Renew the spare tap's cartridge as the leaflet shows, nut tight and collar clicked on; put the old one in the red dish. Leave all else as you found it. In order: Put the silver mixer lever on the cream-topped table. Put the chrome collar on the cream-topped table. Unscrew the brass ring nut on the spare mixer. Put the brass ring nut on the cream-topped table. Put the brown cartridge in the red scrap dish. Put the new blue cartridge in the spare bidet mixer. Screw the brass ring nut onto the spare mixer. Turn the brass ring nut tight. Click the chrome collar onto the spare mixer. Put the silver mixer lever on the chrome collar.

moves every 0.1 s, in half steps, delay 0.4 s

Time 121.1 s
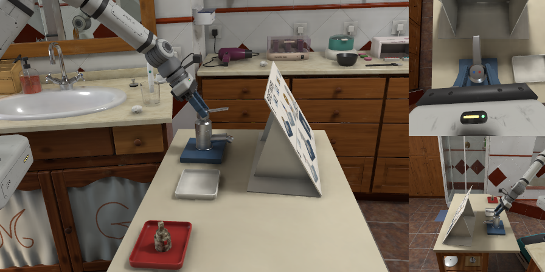C523 R499601525557582493488500401039e398496498

R500506500500498500500
hold
hold
R500504500
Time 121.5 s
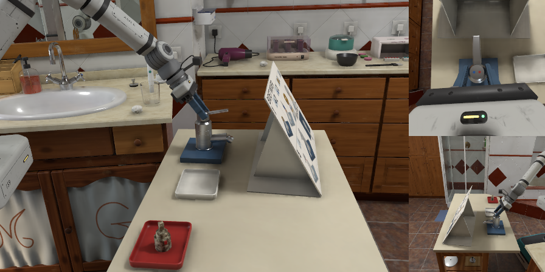C523 R499602525557582493488500401039e399497498

R500502500501500502520
hold
hold
hold
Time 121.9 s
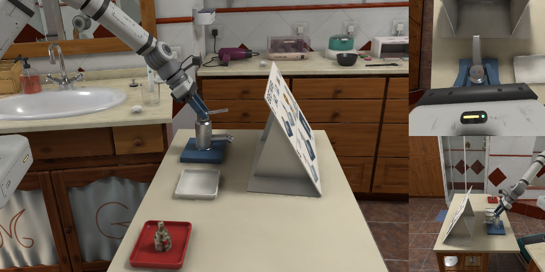C523 R499602525557582494489500401039e399497498

hold
hold
R499474498
R498446499
